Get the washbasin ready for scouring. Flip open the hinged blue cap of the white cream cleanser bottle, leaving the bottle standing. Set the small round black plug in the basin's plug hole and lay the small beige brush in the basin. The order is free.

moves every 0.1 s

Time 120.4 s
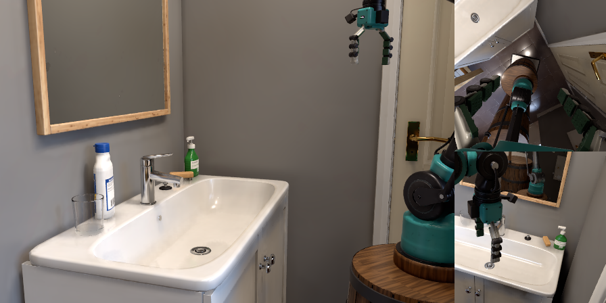C509 R606491576500600500589500545116

R500499499500500500460
R495500498500500500460
R488502497500500500460
R475505496500498500460
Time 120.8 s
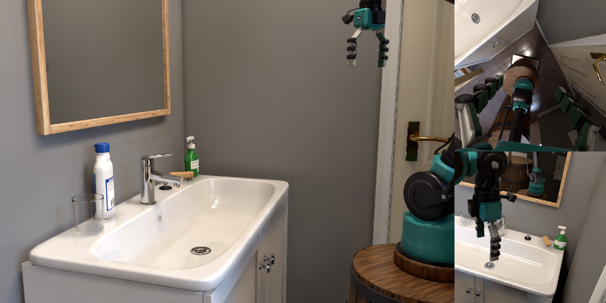C509 R603492576500600500589500545101

R462508494501497501460
R453511492501495502460
R448511491501494502500
R446511491501494502500
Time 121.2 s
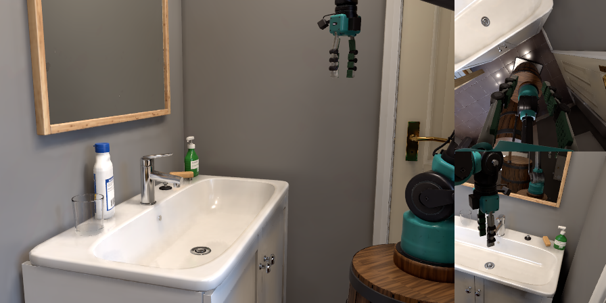C509 R585497573500600502586499551054

R446511491501494503500
R447511491501493503500
R447510491501493503500
R447510491500493503500
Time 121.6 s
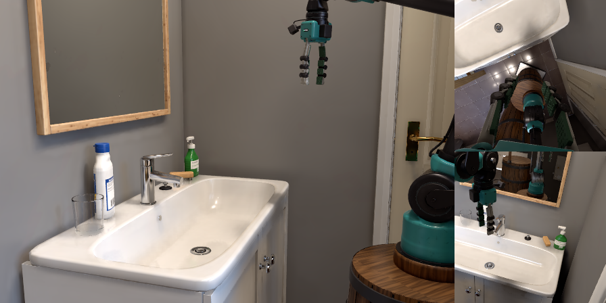C509 R559502569497600504580500560054

R446510491500494503500
R446510491501494503500
R446510491501493503500
R447510491501493503500
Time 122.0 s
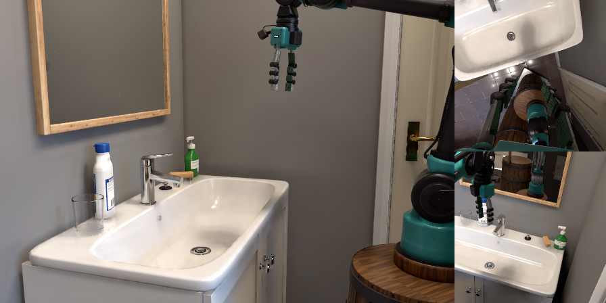C509 R538506566494600505574501567054

R447510491501493503500
R447510491501493503500
R446510491501494503500
R447510491501494503500
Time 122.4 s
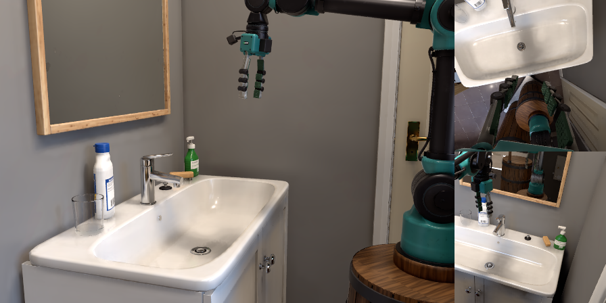C509 R512512562490599506567502574054

R447509491501493502500
R447509491501493502500
R447510490501493503500
R447510491501494503500
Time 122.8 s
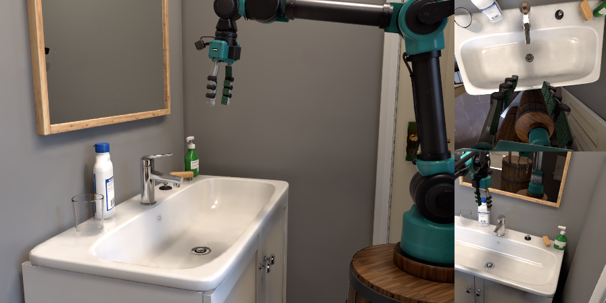C509 R491516558488599507560502580054

R447510491501494503500
R448510491501493502500
R448509491501493502500
R448510491501494503500
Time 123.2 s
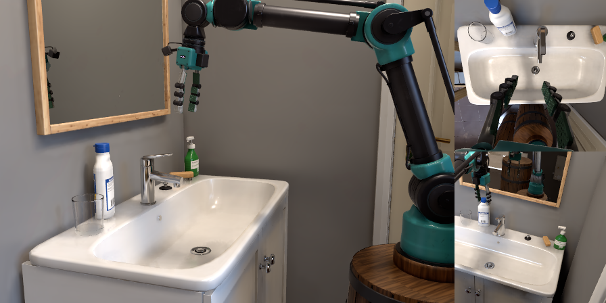C509 R465522554485599507551501586054

R448510491501494503500
R449510492501493503500
R448510491501493503500
R449510491502494502500
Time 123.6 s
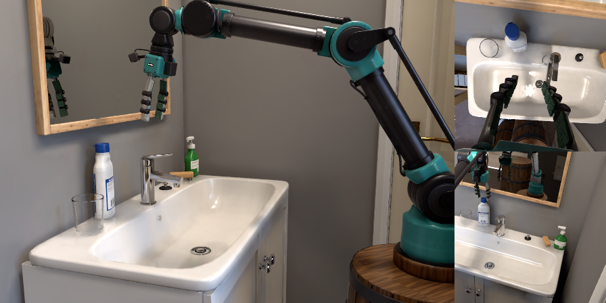C509 R442527550481598508542501591054

R449511492502494502500
R452511492501494503500
R458510494501495503500
R463509495501496502500
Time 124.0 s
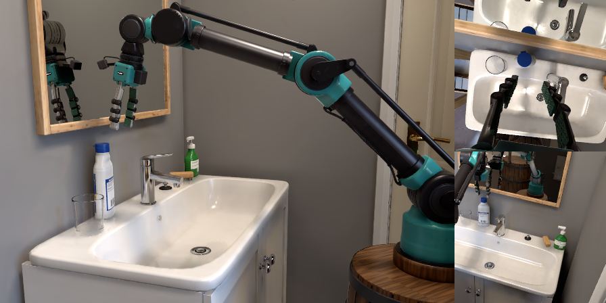C509 R423531547479597508535500594054

R470508496500497501500
R480507497500498501500
R492503499
hold
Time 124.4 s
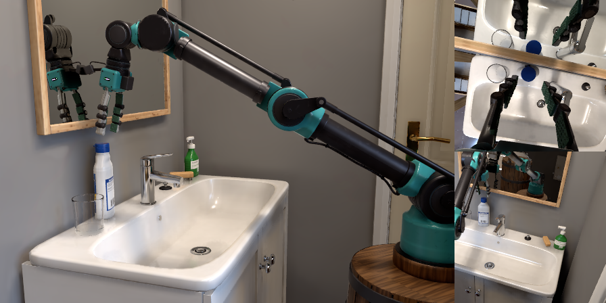C509 R414535546478597508532500595054

R502498500
hold
hold
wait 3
R503497500
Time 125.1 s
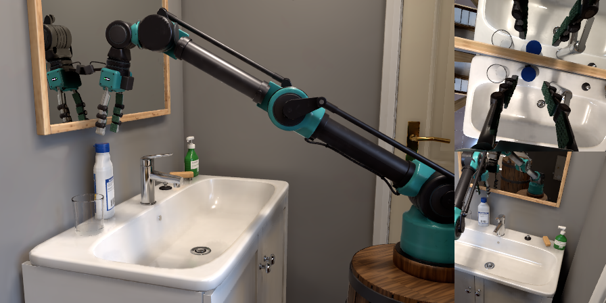C509 R414535546478597508532500595054

R504496500
hold
hold
hold
R500501499
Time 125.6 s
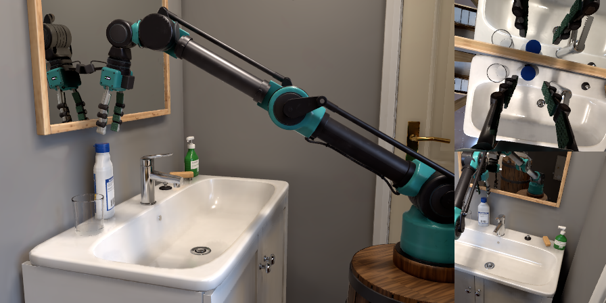C509 R414534546478597508532500595054

R498504499
R495508499500499501500
R492512500
R493514500
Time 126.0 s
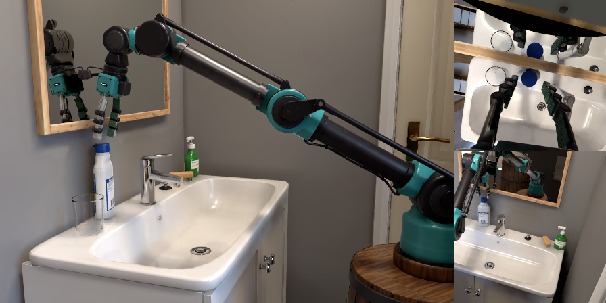C509 R411540546477597507531500595054

R495514499
R498513499
R500512500
R501509500
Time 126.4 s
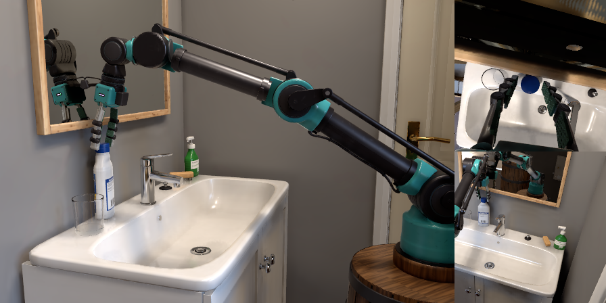C509 R409546546477597507531500595054

R502505500
R502501499
hold
hold
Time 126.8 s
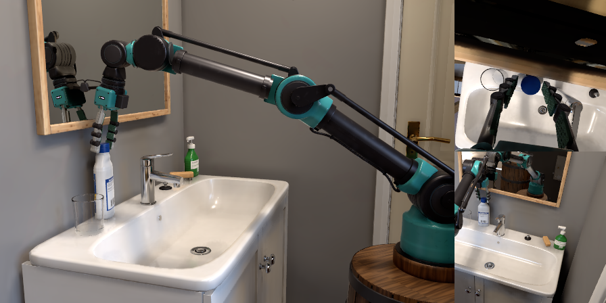C509 R409547546477597507531500595054

R501498500500500500474
hold
hold
hold
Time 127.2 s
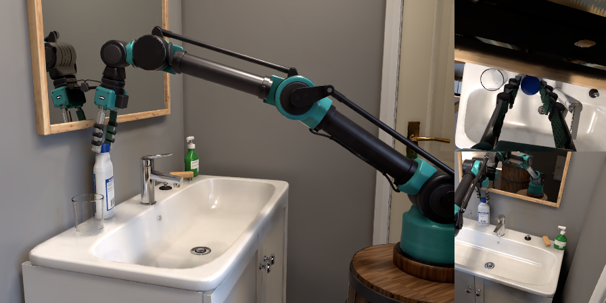C509 R409547546477597507531500595039

hold
hold
hold
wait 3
R501498499
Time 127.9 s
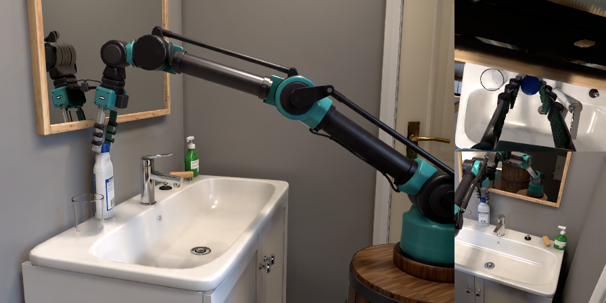C509 R409547546477597507531500595039

hold
R501498499
hold
hold
R501497499
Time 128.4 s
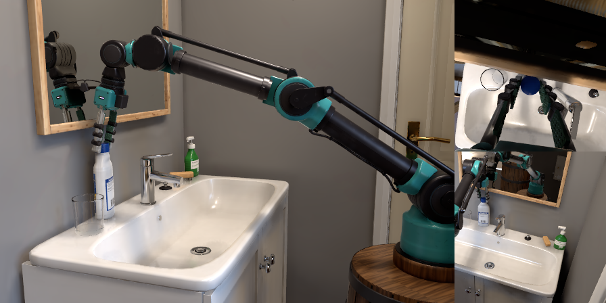C509 R409547546477597508531500595039

R501496499
R503494499
R506492498
R511491497
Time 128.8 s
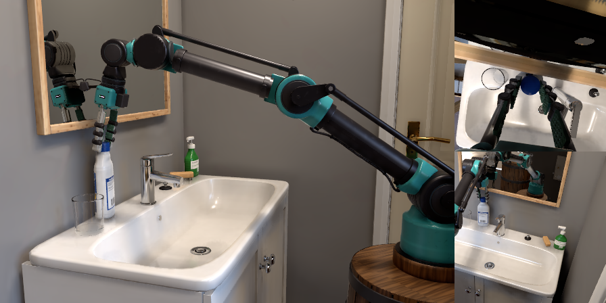C509 R410546545477597507531500595039

R514493496
R517493495
R517494495
R515495495
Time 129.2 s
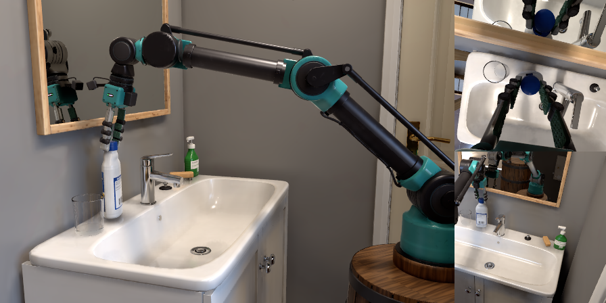C509 R416546544477597507531500595039

R512497497
R508499498
R505501499
R502500499
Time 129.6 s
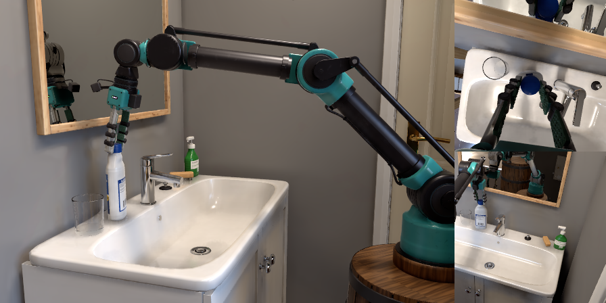C509 R419547543477597507531500595039

R501498499
hold
hold
R502499500500500501522
hold
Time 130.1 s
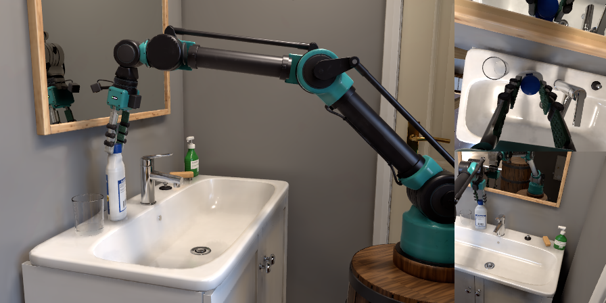C509 R419547543477597507531500595039

hold
hold
hold
hold
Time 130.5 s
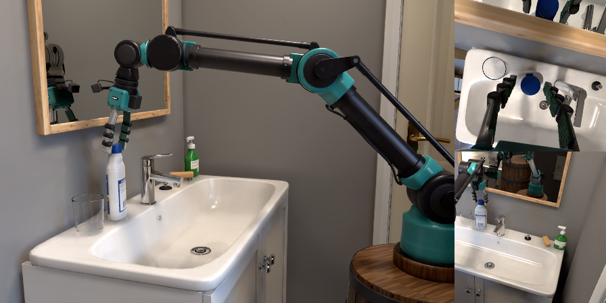C509 R419548543477597507531500595061

R501498500500501500500
R501498500500503500500
R501498499499507499500
R501498499497512499500
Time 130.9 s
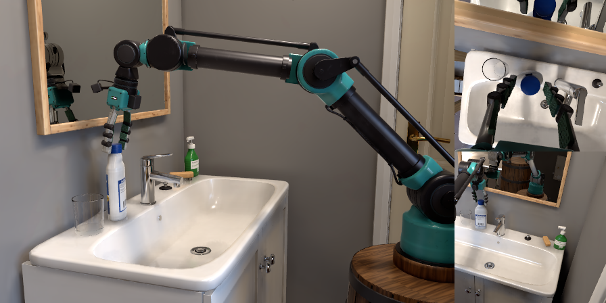C509 R419547543478597508536501593061

R500497500497515499500
R501497501497517498500
R501497500497517498500
R501497500497517499500
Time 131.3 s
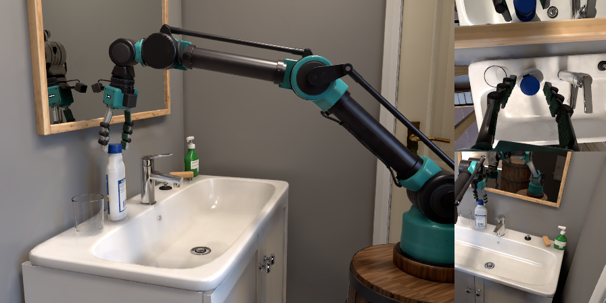C509 R418547543482598508558504581061

R501497500497517499500
R500497500497517498500
R500497500496517498500
R501498500496517498500
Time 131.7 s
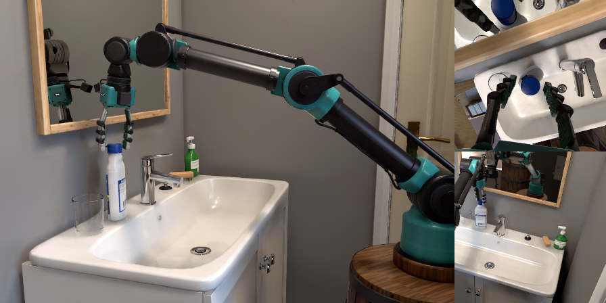C509 R418546543486599508575505566061

R501498500497517499500
R501498500497517499500
R501497500497517498500
R500497500497517498500
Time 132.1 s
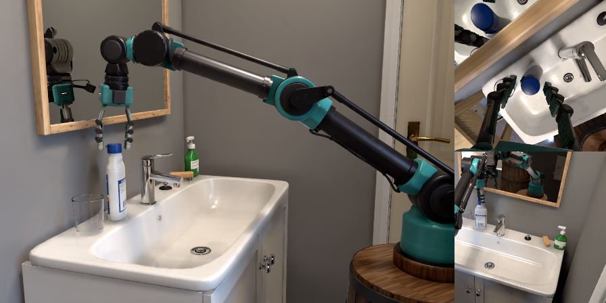C509 R418546543491599505591506541061

R502499499497513499500
hold
R503498500500501500500
hold
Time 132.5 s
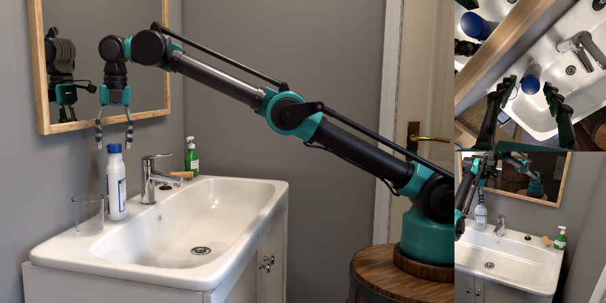C509 R418546543492600504595506529061

hold
hold
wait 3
R503499500
hold
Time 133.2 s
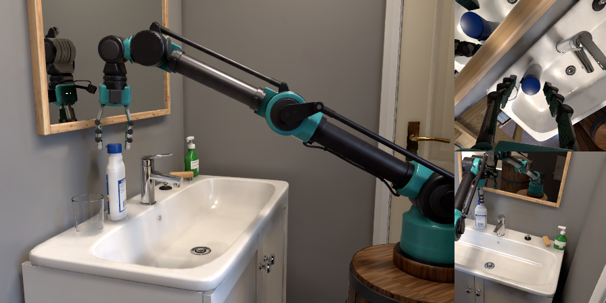C509 R418546543493600504595506530061

R503498500
hold
hold
R502498500499505500500
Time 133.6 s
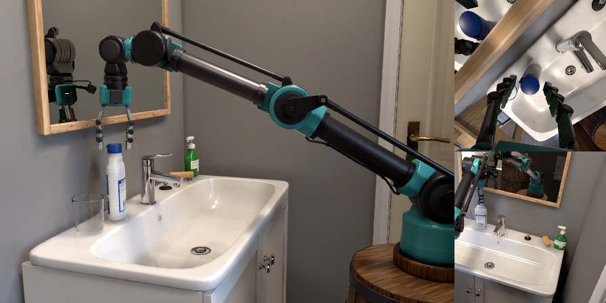C509 R418546543493600504595506530061

R502498500499506500500
hold
hold
R502498499499505501472
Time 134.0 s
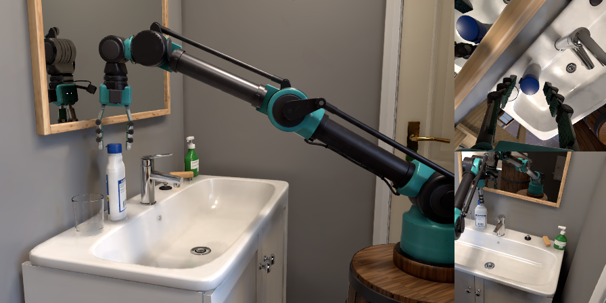C509 R418546543493600504597506524061

R502498499498509502500
R502498499497512503500
R502498499497514504500
R502498499497513504500
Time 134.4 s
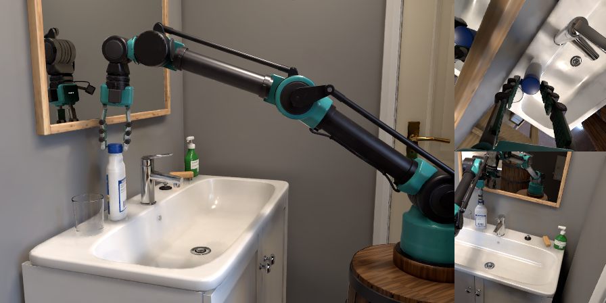C509 R418546543490599502599510510045

R501498499497511503500
hold
R500498499500502502500
R501498500
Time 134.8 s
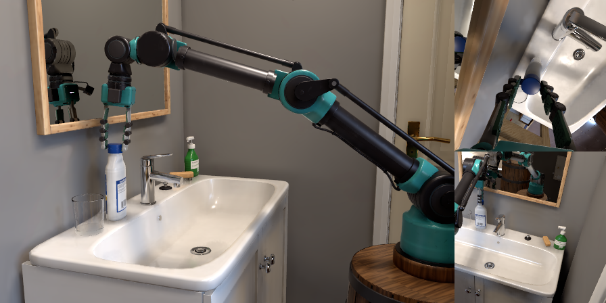C509 R419546543488599500599512496043

hold
hold
hold
R501498499500500503500
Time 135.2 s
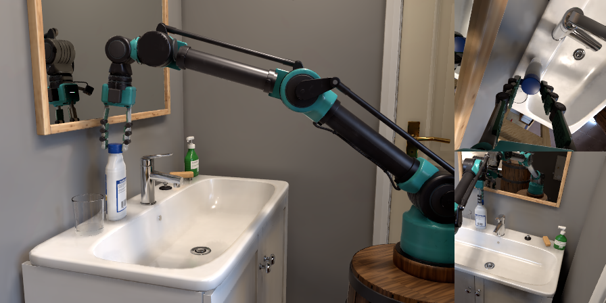C509 R419546543487599500599513496043

R501498499500500505500
R501498500500500509500
R501498500500500513500
R502498500500500515500
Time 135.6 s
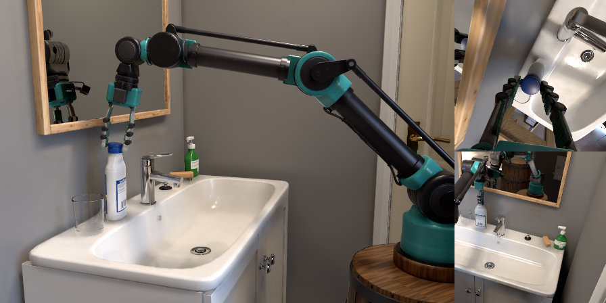C509 R419546543475597501597525496045

R502498499500500516500
R503498500500500517500
R503499500500500517500
R503499500500500518500
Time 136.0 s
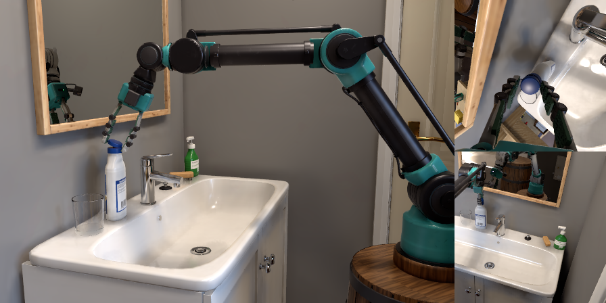C509 R420545543454589501589546497047

R503499500501500518500
R504500499500501518500
R504500500500501518500
R503500500500500518500
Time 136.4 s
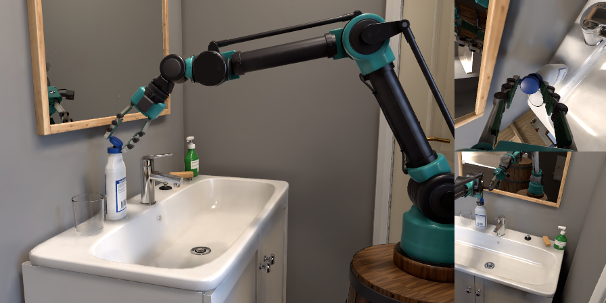C509 R421544543433574503574567498049

R503501500500500516500
R503501500499500512500
R501501500499500508510
R500502500499500504509
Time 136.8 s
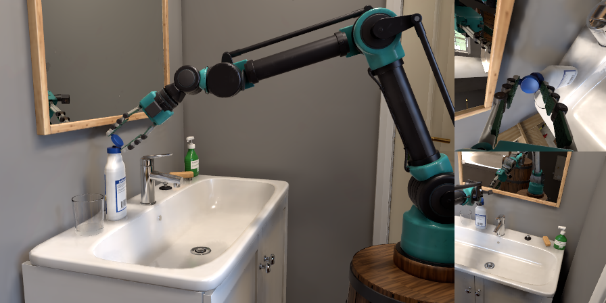C509 R423543543422562503562578498047

hold
hold
hold
hold
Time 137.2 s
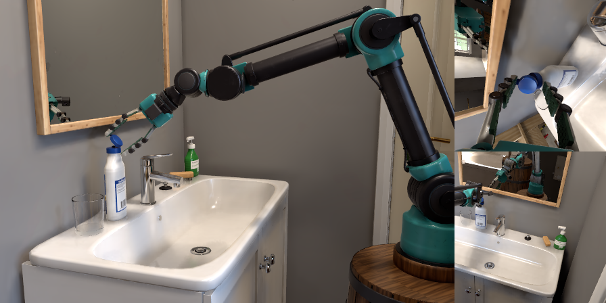C509 R422545543422562502562578498058

hold
R501497500500500498500
R500497500500500495500
R500497500500500490500
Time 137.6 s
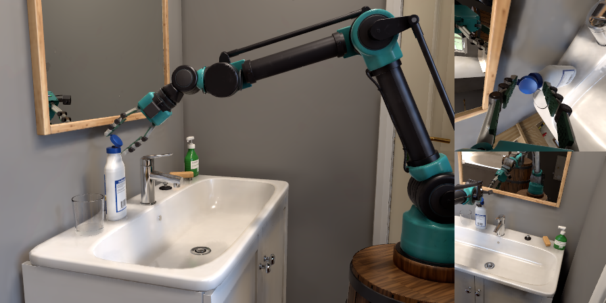C509 R422544543425566502566575498058

R500497500500500486500
R500496500500500483500
R500496500500500482500
R500496500500500482500
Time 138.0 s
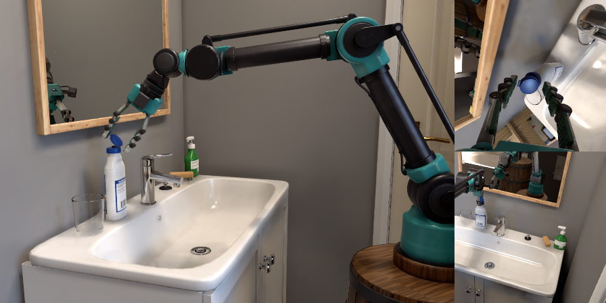C509 R421543543445583502583555497058

R500496500499500483500
R501497500499500483500
R501498500500500483500
R501497500500500482500
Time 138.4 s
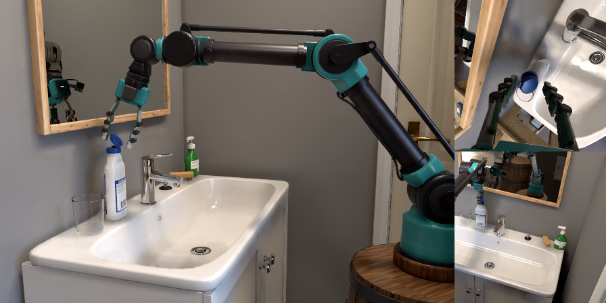C509 R421543543468595501595532497058

R502497500500500483500
R504496499500500485500
R506494499500500488500
R510491499500500493500
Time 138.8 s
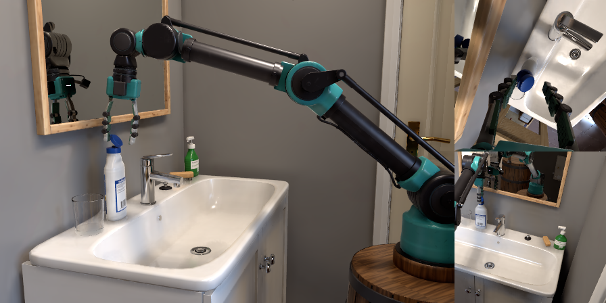C509 R423541543489599501599511497058

R513489499500500497500
R516489499
R517492500
R518495499
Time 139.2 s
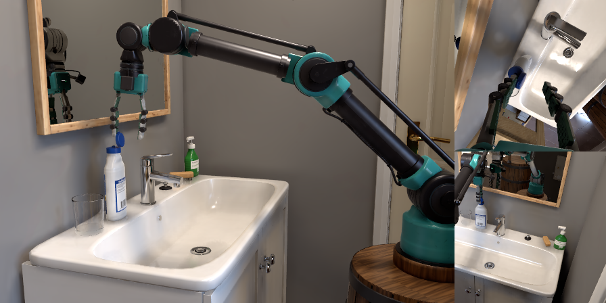C509 R429538543490600501599510497058

R519498499
R518501499
R516503500
R512504500
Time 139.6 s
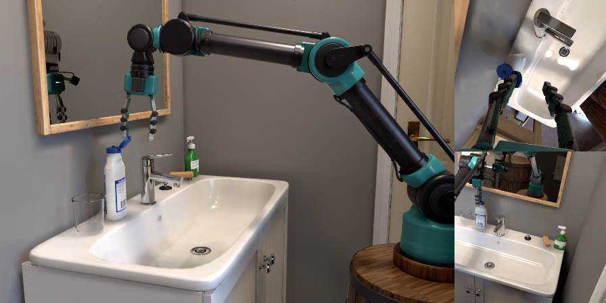C509 R435539542490599501599510497058

R508502499
R504500499
hold
hold
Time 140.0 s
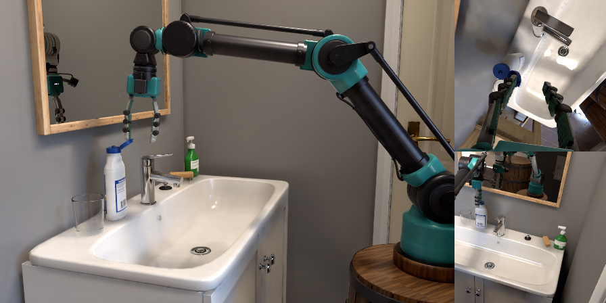C509 R437540542490600501599510497058

hold
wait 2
R500498500
hold
hold
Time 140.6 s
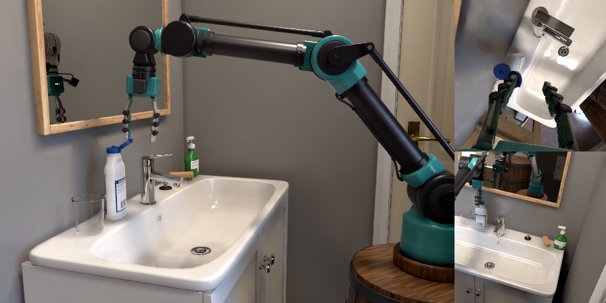C509 R437540542490600501599510497058

hold
R506495504500499500480
R511492511500498500500
R517491524502494500500
R521494536503491500500
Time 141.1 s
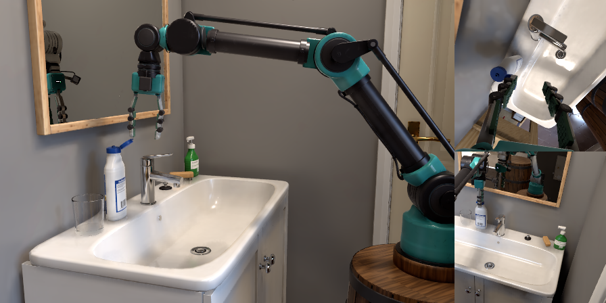C509 R441538548490600501600510502057

R522501544503489500500
R519508549504488500500
R515513551505488499500
R511516551505488499500
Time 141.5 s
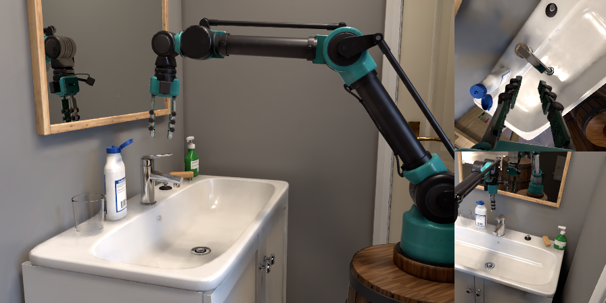C509 R449542568490599505598509520038

R507518551504487500500
R503519551504487500500
R500521550505488499500
R498523548505488499500
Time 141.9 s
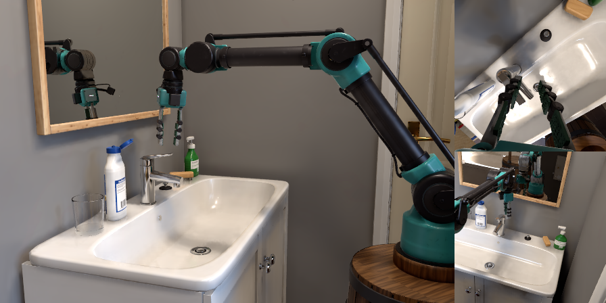C509 R450550588489599508593507536038

R496525547505487500500
R494527546505487500500
R491530543504488500500
R490533540504488500500
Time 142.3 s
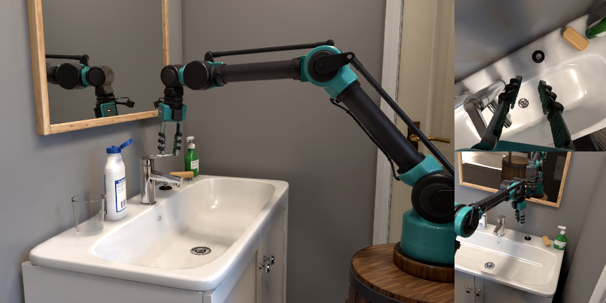C509 R447564611488599512583503556038

R491534534504490500500
R492534528503492500500
R493529519502495500500
R495522512
